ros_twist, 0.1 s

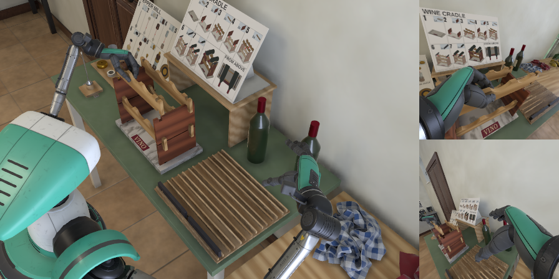R 511 -293 1315, -1 85 -53, 88 26 40, 96, tips 15 -12 123, 21 106 124, 4 106 125, -13 107 122, -28 104 102. L 487 420 1163, 1 -70 -71, -98 13 -14, 7, tips 15 -35 125, 21 -58 126, 4 -56 125, -12 -53 121, -28 -53 109. Base. Camera -35 -736 2087, 42 56 -71, 79 -61 0

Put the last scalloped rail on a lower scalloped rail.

right_twist: {linear: {x: 0.000, y: 0.000, z: 0.000}, angular: {x: 0.00, y: 0.00, z: 0.00}}
right_gripper: {position: 0.096}
right_thumb: {thumb_x: 0.000, thumb_y: 0.000, thumb_z: 0.000}
right_index: {index_x: 0.000, index_y: 0.000, index_z: 0.000}
right_middle: {middle_x: 0.000, middle_y: 0.000, middle_z: 0.000}
right_ring: {ring_x: 0.000, ring_y: 0.000, ring_z: 0.000}
right_little: {little_x: 0.000, little_y: 0.000, little_z: 0.000}
left_twist: {linear: {x: 0.004, y: 0.006, z: -0.078}, angular: {x: 0.03, y: 0.04, z: -0.04}}
left_gripper: {position: 0.000}
left_thumb: {thumb_x: 0.000, thumb_y: 0.000, thumb_z: 0.000}
left_index: {index_x: 0.000, index_y: 0.000, index_z: 0.000}
left_middle: {middle_x: 0.000, middle_y: 0.000, middle_z: 0.000}
left_ring: {ring_x: 0.000, ring_y: 0.000, ring_z: 0.000}
left_little: {little_x: 0.000, little_y: 0.000, little_z: 0.000}
cmd_vel: {linear: {x: 0.000, y: 0.000}, angular: {z: 0.00}}
